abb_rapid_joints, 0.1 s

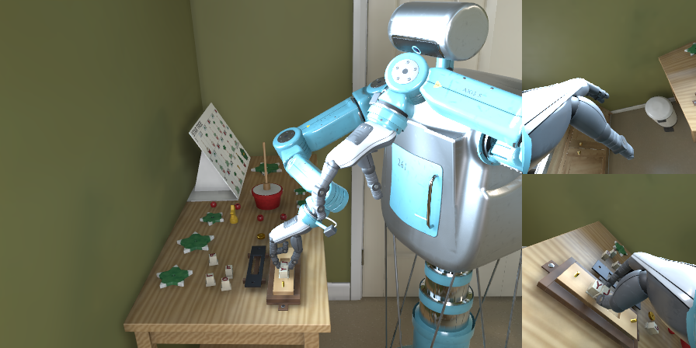R joints 73 18 -95 107 25 -103 112, 471 -65 53, 8 -3 -100, 91 -41 9, 8, tips 15 29 124, 16 59 125, 7 45 63. L joints 126 61 -88 121 83 -90 63, 463 256 373, 0 0 -100, -100 -7 0, 96, tips 15 12 123, 21 -106 124, 4 -106 125. Torso joints 300. Base. Camera 817 884 729, -28 -88 -38, -94 33 -7
T_ROB_R: MoveAbsJ [72.7,18.1,-94.8,107.3,25.1,-103.1,112.2], vmax, fine, tool0;
T_ROB_R: g_MoveTo 7.8;
T_ROB_R: Set_thumb [15.4,29.0,124.3];
T_ROB_R: Set_index [15.7,58.6,125.3];
T_ROB_R: Set_middle [6.7,45.0,63.0];
T_ROB_L: MoveAbsJ [126.5,60.8,-88.4,120.6,82.7,-89.5,63.3], vmax, fine, tool0;
T_ROB_L: g_MoveTo 96.0;
T_ROB_L: Set_thumb [15.2,12.0,123.1];
T_ROB_L: Set_index [21.2,-105.7,124.2];
T_ROB_L: Set_middle [4.1,-106.2,125.3];
Set_torso [300.0];
Set_base [0.0,0.0,0.0];

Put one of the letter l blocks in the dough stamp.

T_ROB_R: MoveAbsJ [72.6,19.0,-92.8,106.2,28.3,-101.0,110.2], vmax, fine, tool0;
T_ROB_R: g_MoveTo 0.0;
T_ROB_R: Set_thumb [16.1,42.7,120.5];
T_ROB_R: Set_index [17.8,45.5,120.5];
T_ROB_R: Set_middle [6.6,45.1,63.0];
Set_base [-0.1,-0.2,0.0];
